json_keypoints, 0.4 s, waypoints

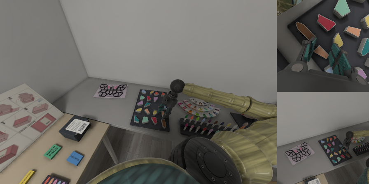R 346 -467 838, 6 30 -95, 98 -19 0, 50. Base. Head -39 39. Camera 117 -54 1388, 61 -49 -62, -62 -78 0
{"arm": {"points": [339.8, -503.2, 951.8, 312.3, -460.4, 837.7, 380.7, -473.4, 837.6]}, "base": [0.0, 0.0, 0.000], "head": [-0.672, 0.674]}

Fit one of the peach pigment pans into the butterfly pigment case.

{"arm": {"points": [339.9, -503.8, 954.0, 316.1, -461.9, 839.8, 376.9, -473.4, 839.7]}, "head": [-0.671, 0.674]}
